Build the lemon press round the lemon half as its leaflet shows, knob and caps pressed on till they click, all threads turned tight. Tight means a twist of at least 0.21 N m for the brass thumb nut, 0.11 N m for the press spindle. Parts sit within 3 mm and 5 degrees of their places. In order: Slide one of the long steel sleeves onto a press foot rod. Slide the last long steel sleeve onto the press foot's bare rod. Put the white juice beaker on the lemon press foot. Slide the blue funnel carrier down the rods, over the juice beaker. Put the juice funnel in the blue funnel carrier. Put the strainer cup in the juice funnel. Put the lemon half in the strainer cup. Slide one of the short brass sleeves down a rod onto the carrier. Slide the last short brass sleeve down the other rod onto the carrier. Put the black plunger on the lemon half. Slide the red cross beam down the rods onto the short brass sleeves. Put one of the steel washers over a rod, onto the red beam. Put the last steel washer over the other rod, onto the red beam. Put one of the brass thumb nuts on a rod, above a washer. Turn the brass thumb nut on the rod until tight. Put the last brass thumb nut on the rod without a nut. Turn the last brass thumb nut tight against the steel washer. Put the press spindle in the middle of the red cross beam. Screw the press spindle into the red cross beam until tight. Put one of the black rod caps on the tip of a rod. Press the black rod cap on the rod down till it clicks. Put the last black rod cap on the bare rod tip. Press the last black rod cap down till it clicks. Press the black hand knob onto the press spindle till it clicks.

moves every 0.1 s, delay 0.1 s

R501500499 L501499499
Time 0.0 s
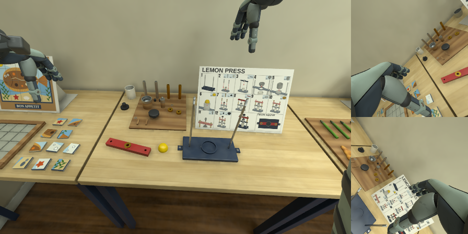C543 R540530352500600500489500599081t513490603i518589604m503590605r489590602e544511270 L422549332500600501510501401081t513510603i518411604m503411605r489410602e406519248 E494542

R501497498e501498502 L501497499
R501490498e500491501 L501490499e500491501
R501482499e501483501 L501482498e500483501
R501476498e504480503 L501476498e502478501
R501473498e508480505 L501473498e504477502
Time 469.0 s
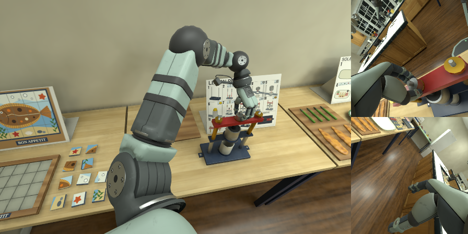C547 R611594222500600500600500500081t513492603i520586605m505588606r491534555e554510172 L563608355500600500453500588020t516478604i520444606m504448605r491463547e506537338 E565546

hold
hold
L496499497500500501500t493480493i499514496m501507497
L496499497500498501500t491484495i499512497m501505498
L496499497500494501500t492488496i499510497m501503498
L496499497500489500500t494490498i499509498m501502499
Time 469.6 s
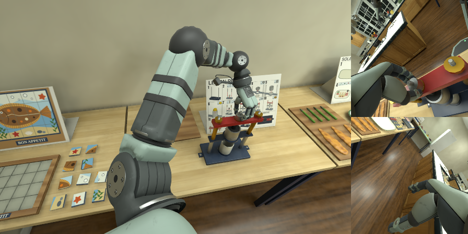C547 R611594222500600500600500500081t513492603i520586605m505588606r491534555e554510171 L563608355500600500448500586019t509477604i520444606m505448605r491463547e505536337 E565546

L496499497500484500500t501493499i499508498m500501499
L496499497500481501500t504495499i499507498
L497499497500480501500t505496499m500501499r500501501
L497499498500482500500t507496499
L497499498500489500500t508496500r500501502
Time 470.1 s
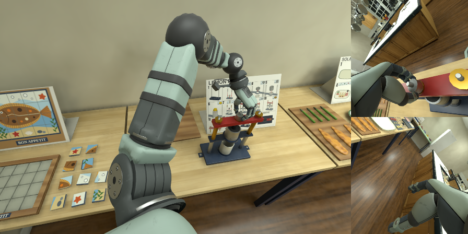C547 R611594222500600500600500500081t513492603i520586605m505588606r491534555e555510172 L563608355500600500424500565020t506478604i520445606m505446605r491464547e504528332 E565546

Lt508495500m500502500
Lt508495500i499505499
Lr500500501
Lt505496500i499504499m500502499
Lt499498500i500502500m500501500
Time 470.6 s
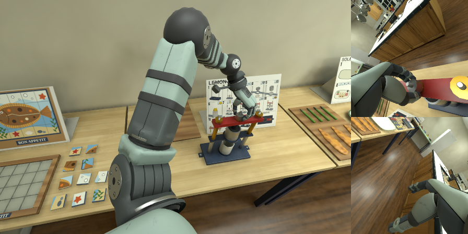C547 R611594222500600500600500500081t513492603i520586605m505588606r491534555e555510172 L563608355500600500422500563022t511480605i520445606m505445606r491465549e504528331 E565546

Lt497500500i500500499m500500499r500500499
Li500499500m500499500
L499499499t498501500
Lt499501499i500499500m500499500
Lt499503499i500497500m500497500
Lt501506499i500492499m500492499r500501502
Lt503507500i500491499m500490499r500501504
Lt504505501i500494500m500493500r500501505
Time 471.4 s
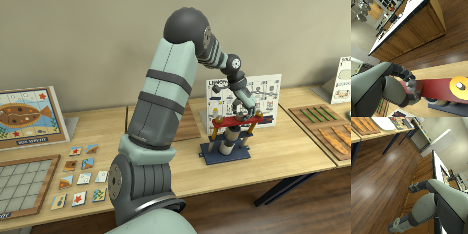C547 R611594222500600500600500500081t513492603i520586605m505588606r491534555e555510172 L563608355500600500422500562036t509485604i520437605m505437605r491465550e504528331 E565546

Lr500501505
Lt502500500
L499498499m500501500
L499492499r500500501
L500484500
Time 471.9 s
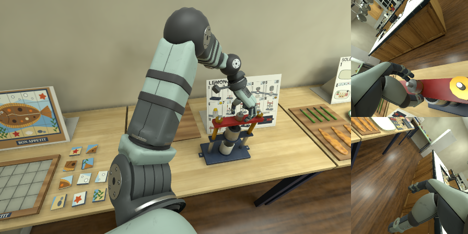C547 R611594222500600500600500500081t513492603i520586605m505588606r491534555e555510172 L563608355500600500422500562040t512487604i520434606m505434605r491466555e504527331 E565546

L503475505500497500500
L505471513500492500500t500498500i499503499m500502500
L503482523501487500500t500495500i499505499m500505500
L497496531501484500500i499503500m500502500
L486504531500482500500t500500501
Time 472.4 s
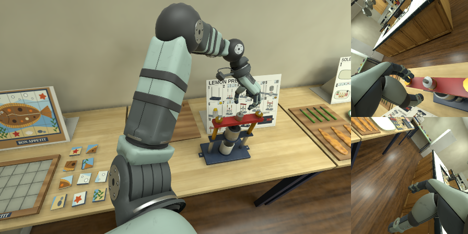C547 R611594222500600500600500500081t513492603i520586605m505588606r491534555e555510172 L564597366500600500412500547033t512483604i520438605m505438605r491466555e499527333 E565546

L475508528500481500500t500499500i500501500m500502500
L470508526500481500500t500497500
L469507526501482500500t500498500m500501500
L469508526501482500500t500497500i500501500m500501500
L470509526500482500500t500501500
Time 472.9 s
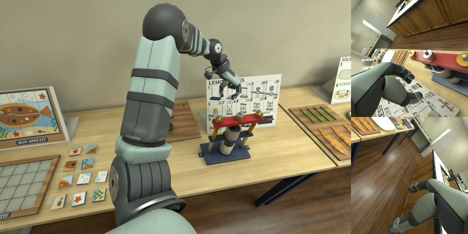C547 R611594222501600500600499500081t513492603i520586605m505588606r491534555e556510172 L551602380500600500401500516030t513482604i520439605m505439605r491466555e492527334 E565546

L471509526500482500500
L471509526501481500500t500501500
L470508526501481500500
L470507526501482500500
L470508526501482500500
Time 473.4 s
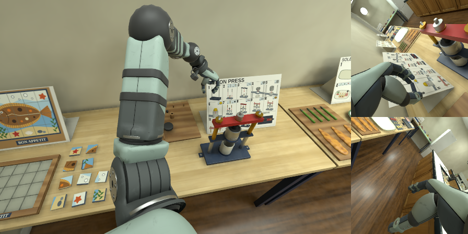C547 R611594222500600500600500500081t513492603i520586605m505588606r491534555e556510172 L535607395500600500402500480030t512482604i519440605m505440605r491466555e485528337 E565546

L470510525500482501500
L470513524500482501500
L470515524501482500500
L469519522501481500500
L470521520501481500500
